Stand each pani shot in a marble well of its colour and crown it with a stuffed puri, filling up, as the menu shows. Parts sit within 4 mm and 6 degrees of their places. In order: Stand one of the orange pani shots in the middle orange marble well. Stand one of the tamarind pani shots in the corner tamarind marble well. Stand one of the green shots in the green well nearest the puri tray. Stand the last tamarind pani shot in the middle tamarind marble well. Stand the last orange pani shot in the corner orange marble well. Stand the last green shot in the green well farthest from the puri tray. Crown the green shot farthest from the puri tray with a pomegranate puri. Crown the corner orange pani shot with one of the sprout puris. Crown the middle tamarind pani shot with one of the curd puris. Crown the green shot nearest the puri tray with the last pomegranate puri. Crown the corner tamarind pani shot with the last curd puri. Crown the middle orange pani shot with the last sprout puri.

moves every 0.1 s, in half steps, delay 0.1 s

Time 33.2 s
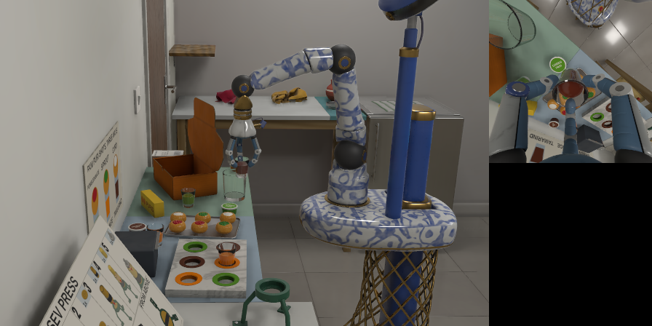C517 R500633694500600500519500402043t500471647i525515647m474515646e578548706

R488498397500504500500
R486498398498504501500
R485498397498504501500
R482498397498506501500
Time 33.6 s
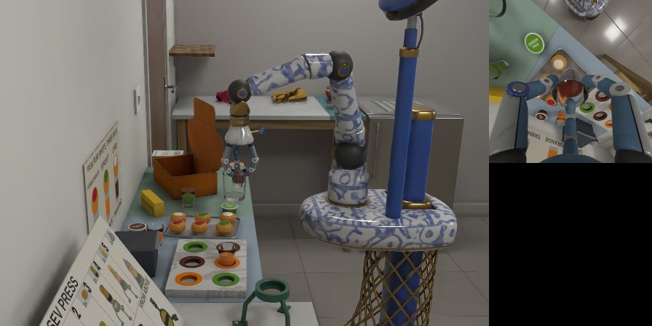C517 R497633671500600501516501401043t500471647i525515647m474515646e574552694

R482500397497508500500e476534436
R482500397497508500500
R482500397498508501500
R485510402498508501500
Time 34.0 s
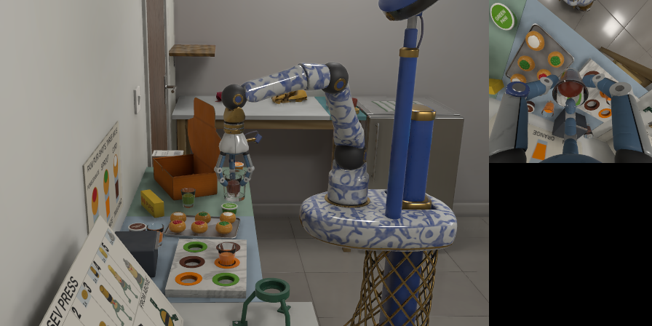C517 R493633647500600501511500401043t500471647i525515647m474515646e569559680

R489526404498508501500
R492552417498506501500
R493572437498506501500i489492496m511494496
R494580460e489538462
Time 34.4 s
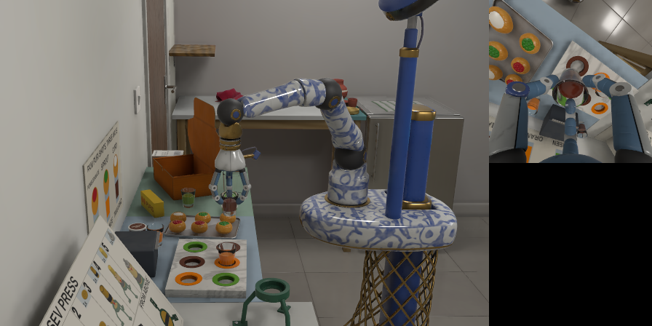C517 R491642628500600501505501400043t500471647i525515647m474515646e562570669

R498578476e494530471
R499558490e496518483
R499534498
R500514500
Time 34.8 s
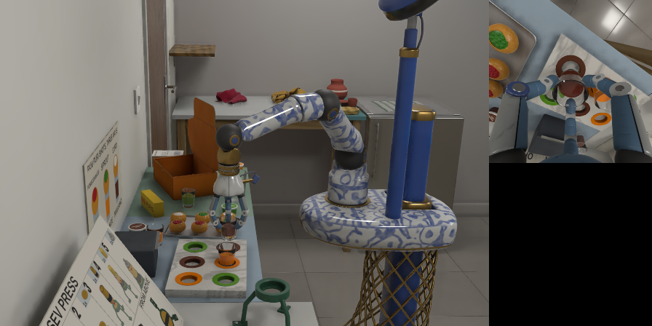C517 R491656623500600501504501400043t500471647i525515647m474515646e560577662

R501504502
hold
hold
R498498501
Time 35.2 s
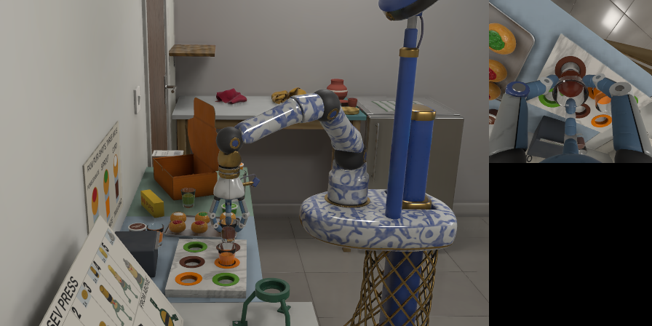C517 R491658623500600500504500400043t500471647i525515647m474515646e560577662

R498500501
R501510502
R501520502
R500526500
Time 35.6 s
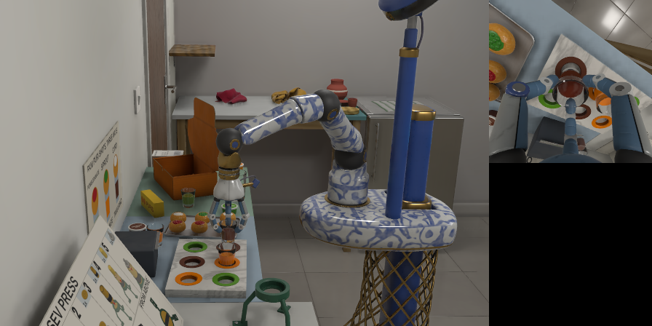C517 R491659623500600500504500400043t500471647i525515647m474515646e560577662

R500530500
R501524502
R500514500t500508497i491493497m509495497
R500508500t500503499i496497499m504498499
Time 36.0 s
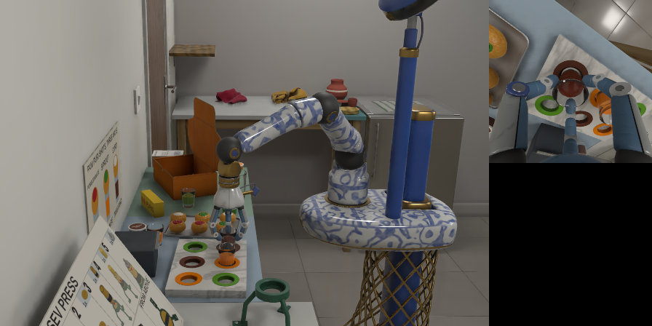C517 R491665623500600500504500400043t500471647i525515647m474515646e560579661

R500504500t500499500i500501500m499500500
R500502500t500499500i501501500m499500500
R500502500t500499500i501501500m498501500
R500502500t500498500i502501500m498501500
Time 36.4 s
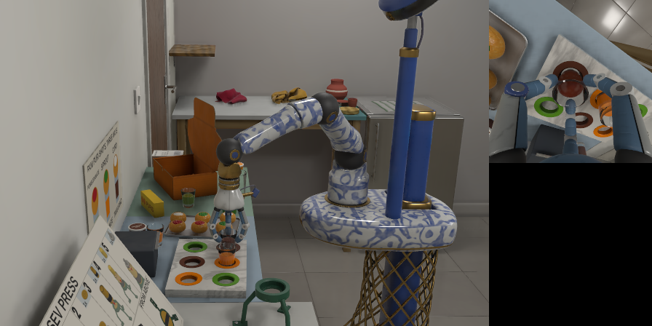C517 R491666623500600500504500400046t500469647i526516647m473516646e559579661

Rt500495500i504502500m496502500
Rt500490500i509505500m491505500
hold
Rm495503500
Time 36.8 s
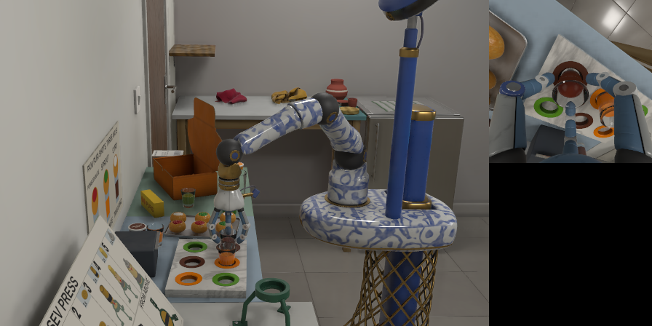C517 R491666623500600500504500400060t500462647i532519647m467519646e559579661

R501488502i503501499
R500470503
R501442510500502500500t500499500
R504416520
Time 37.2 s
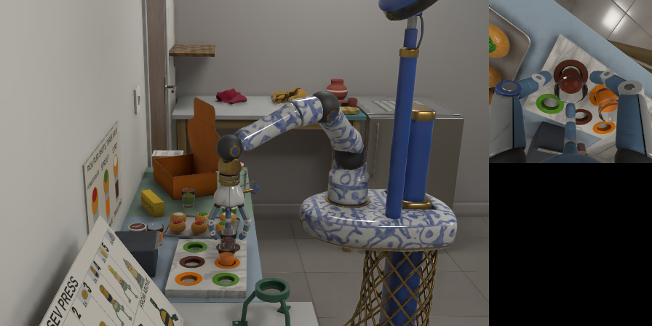C517 R491662623500600500504500400067t500459647i536521646m464521646e560578661

R510416542499502498500e523456533
R513432568499504498500e530448540
R516458589498508501500e534444552
R520484599498510501500e534448558
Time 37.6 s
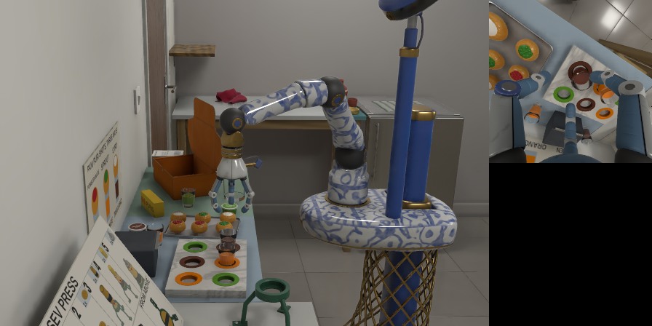C517 R493645635499600499501499400068t500458647i536521646m464521646e565568669

R522498602497510500500e531454558
R523502607498510501500
R523502607498512501500
R526500604498514501500
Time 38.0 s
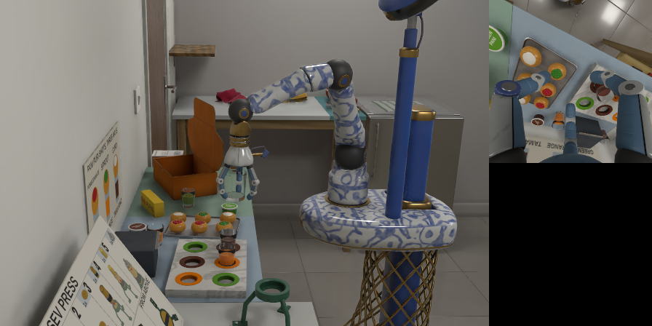C517 R498645658497600496493496400068t500458647i536521646m464521646e572557683

R525500603498514501500
R526500604498514501500
R523500604498516501500
R522500605498516501500
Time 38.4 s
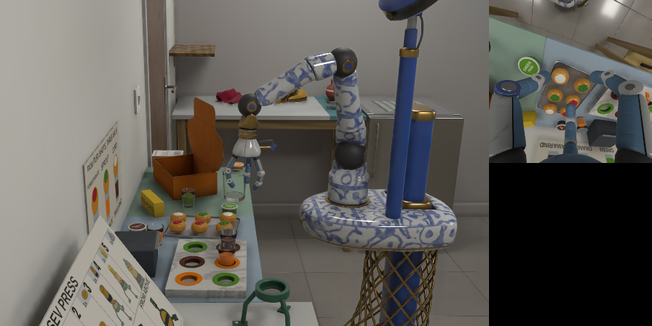C517 R503645680495600494482493402068t500458647i536521646m464521646e578550699

R522500605498516501500
R520500606500518503500
R516500608500518503500
R512500606498518504500
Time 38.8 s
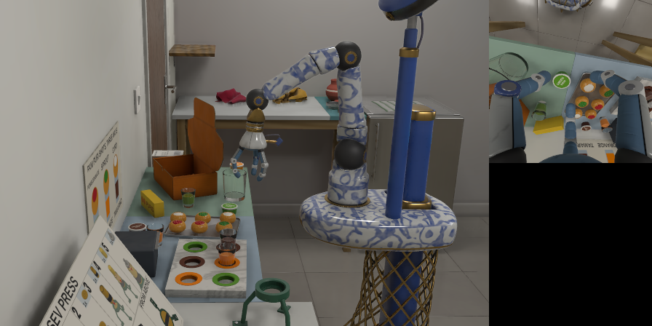C517 R508645704492599493470491405068t500458647i536521646m464521646e585546716

R506500605498520504500e519500547
R505500607500520503500e510500531
R498500605500518503500e498500504
R492498607500520503500e481500474
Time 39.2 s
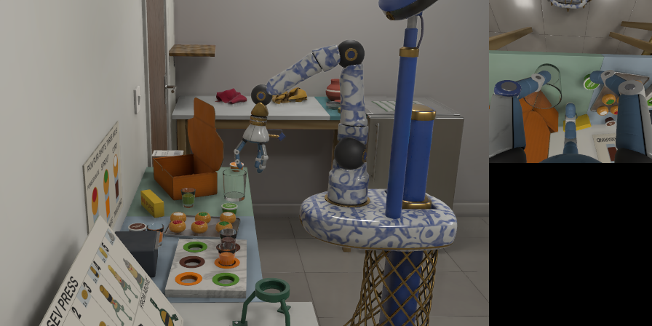C517 R509645727488599491457487411068t500458647i536521646m464521646e589546726

R485498605500520503500e447504429
R479498605500520503500e416512414
R472498603501520504500e401522440
R468500604500520506500
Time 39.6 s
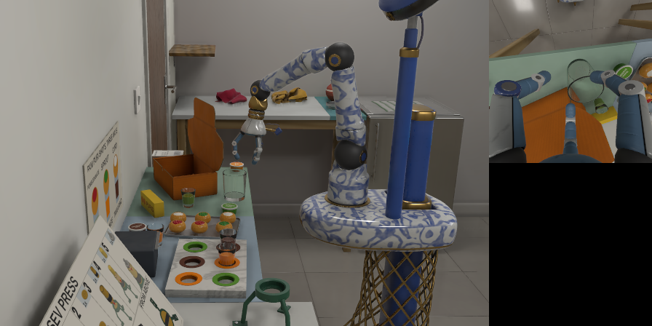C517 R506644750485599492444485418068t500458647i536521646m464521646e579547714

R463500604500522506500
R457500598501522504500
R451500593501520504500
R445498592501520504500e418546536
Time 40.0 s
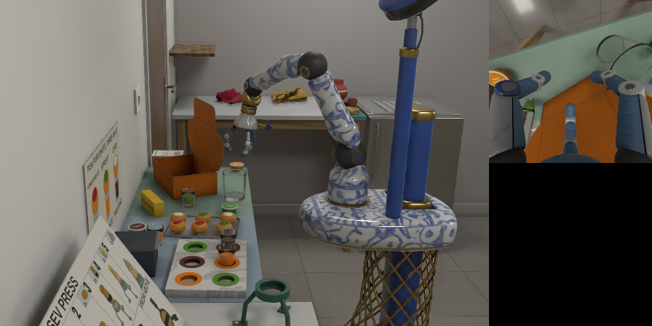C517 R497645772481598494433483428068t500458647i536521646m464521646e557554714

R439498589501520504500e423550542
R437498583501518504500e435552550
R433498582501518507500e443554557
R428500578501520507500
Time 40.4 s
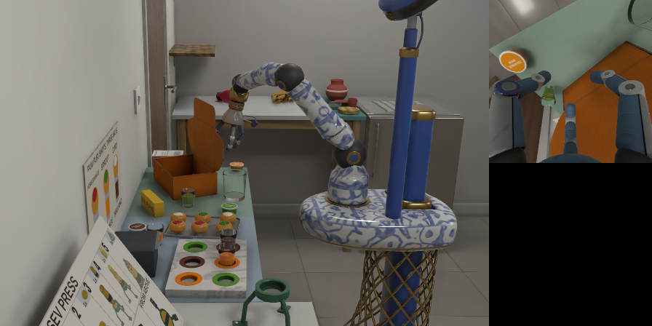C517 R484645792479598496423481439068t500458647i536521646m464521646e540566724

R425504575501518504500
R425510572503516503500
R427524568502516506500
R430538563502514506500
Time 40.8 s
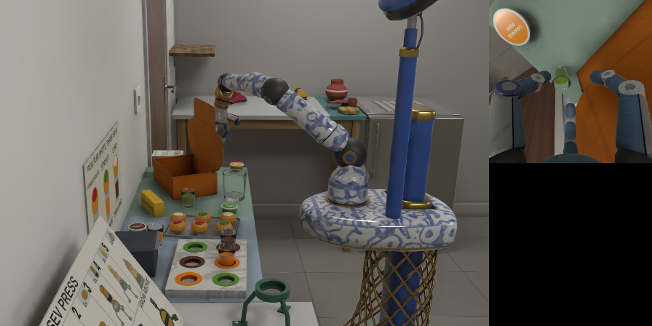C517 R468647809477597499417479449068t500458647i536521646m464521646e529581740

R448542544501510504500
R470538523501506504500
R485522507
hold
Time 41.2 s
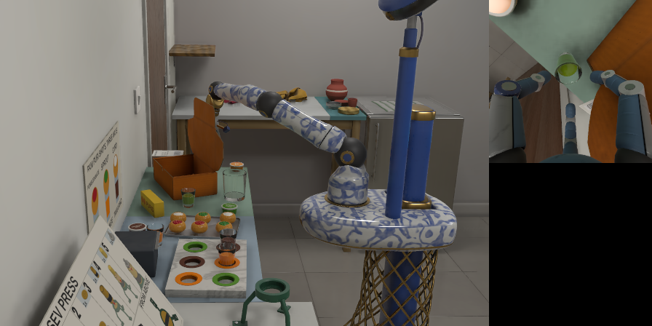C517 R459657818475597501414478454068t500458647i536521646m464521646e526595753

hold
hold
hold
hold
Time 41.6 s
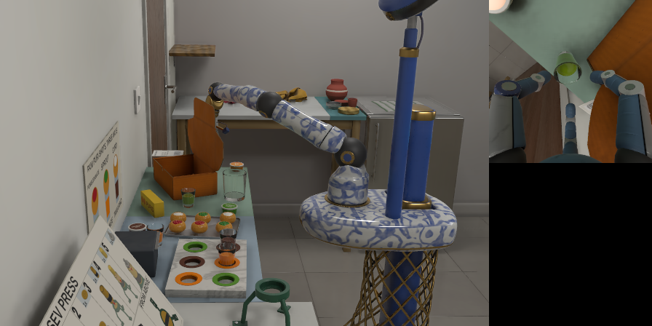C517 R458657817474597501414477454068t500458647i536521646m464521646e526595753

R502506499
R502516499
R502524499
R503528500
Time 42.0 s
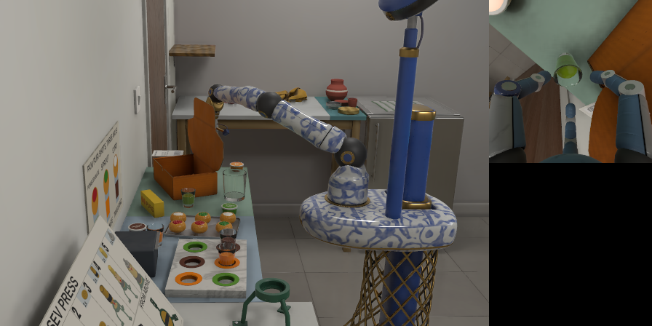C517 R459659817474596501414477454068t500458647i536521646m464521646e525595752

R503532500e491512492
R500534500t500503499i498499500m502499500
R499530498t500506499i496498500m504497500
R500520500t500505500
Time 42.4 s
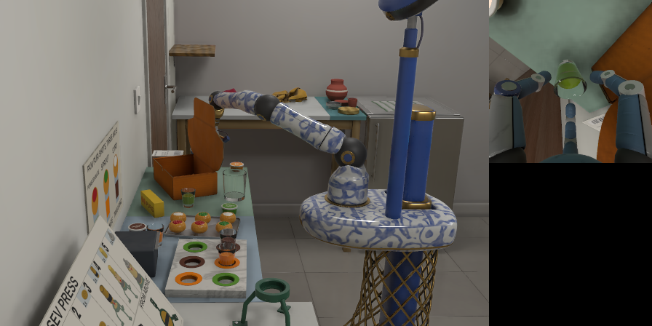C517 R459666817474597501414477454066t500459646i536521646m465521646e524598751

R500512500t500504500i496498500m504498500
R500506500t500504500i496498500m504498500
Rt500505500i496498500m504498500
Ri496498500m504498500
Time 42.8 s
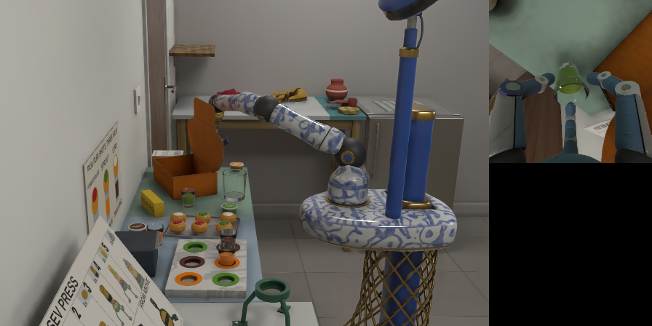C517 R459669817474597501414477454055t500465646i531518646m469518646e523599751

R500500500t500504500i496498500m504498500
Rt500504500i496498500m504498500
R500498500t500504500i496498500m504498500
R500488500t500501500i499499500m501499500
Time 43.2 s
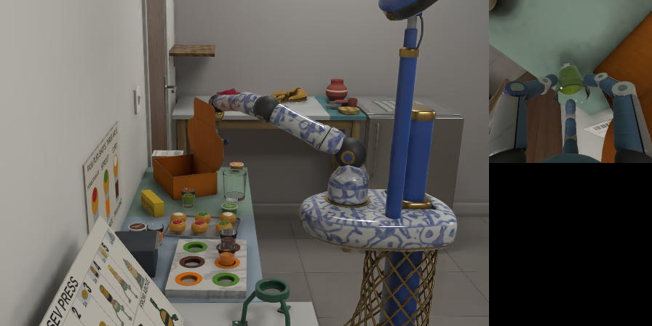C517 R459669817474597501414477454047t500469646i528516646m473516647e523599751

R502472499t500503499i495496498m505497498
R513448491500504500500t500507497i491494496m509494496
R526428481500506500500t500509497i489493496m511494496
R544422465500510500500i489494496
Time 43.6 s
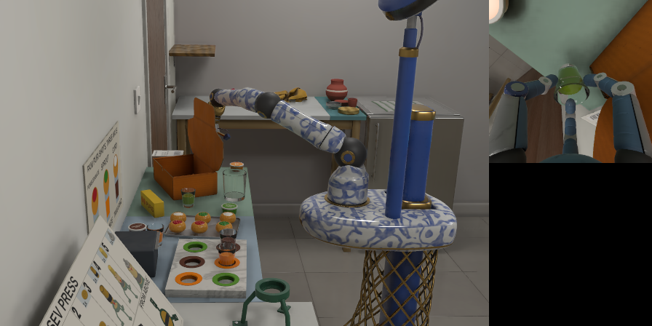C517 R461661816474596502413477456044t500470646i527515646m474515646e524595750

R559428452500516500500e521422424
R568440441499518498500m509495497
R573450435499518498500
R575456428500518497500
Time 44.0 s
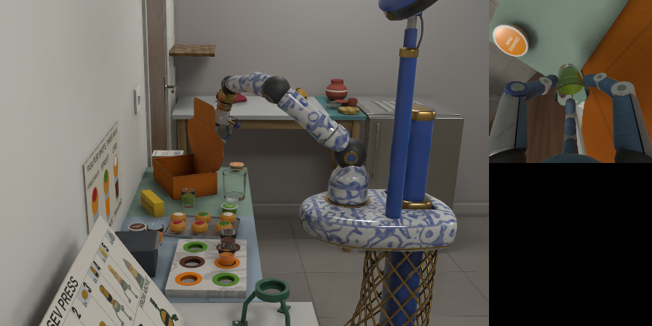C517 R474646805474596505409477466044t500470646i526515646m475515646e530578734

R572462422500518497500
R566470417499518498500e561446418
R559476412497518497500e564456421
R551480406497516497500e571460423
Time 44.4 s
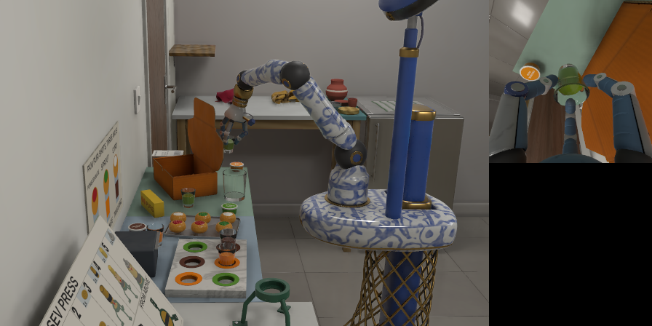C517 R489638788474596509405476479044t500470646i526515646m475514646e543563715

R544482401497514497500e572468425
R533484398497514497500e569482424
R525486394500512497500e560494419
R519490391500510497500e552506413
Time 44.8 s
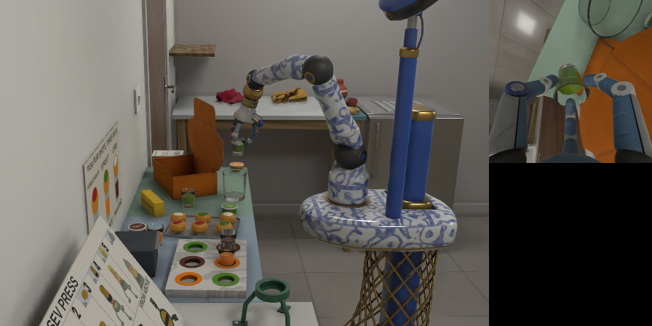C517 R498635766476596511403477490044t500470646i526515646m475514646e560556699

R514492390499508498500e543518412
R508494390499506498500
R503496390499506498500
R498496388
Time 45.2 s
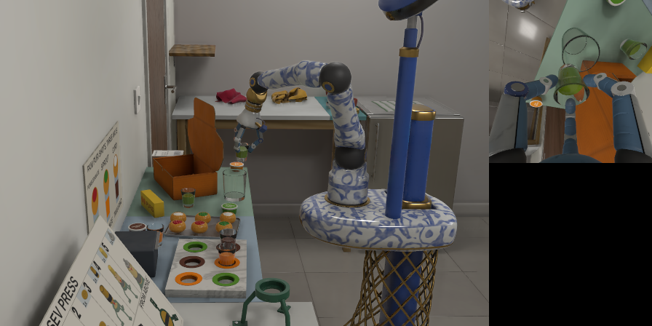C517 R500633742477596512403477495044t500470646i526515646m475514646e571559679

R494498389
R490498390500498500500e533536443
R485498391500496500500e528536450
R481498389499494498500e524532461
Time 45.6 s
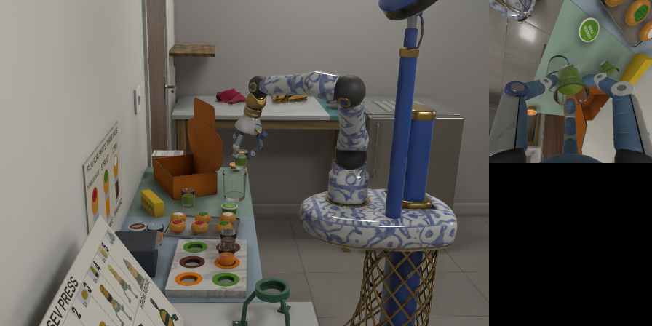C517 R499633718477596513403477496044t500470646i526515646m475514646e579566665

R476498389499492498500e518526469
R470498394498490501500e512524474
R467498394498488501500
R464498394498486501500i491493497
